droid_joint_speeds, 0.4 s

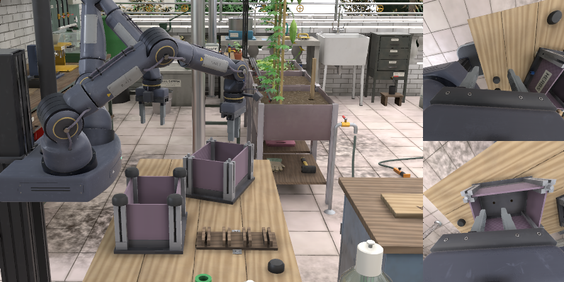R joints -27 64 6 56 -24 72 64, 559 74 180, 0 0 -100, -40 -92 0, 34. L joints 4 1 8 138 -26 47 -84, 270 219 194, -1 -2 -100, 96 -29 0, 66. Torso joints 582. Base. Camera 486 -1600 673, 0 96 -29, 100 0 0

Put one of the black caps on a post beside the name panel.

[0.39, -0.38, 0.01, 0.38, -0.05, -0.10, -0.21, 0.59, -0.34, 0.67, 0.17, 0.09, -0.21, -0.53, 0.59, 0.40, -0.002, 0.000, 0.000, 0.000]
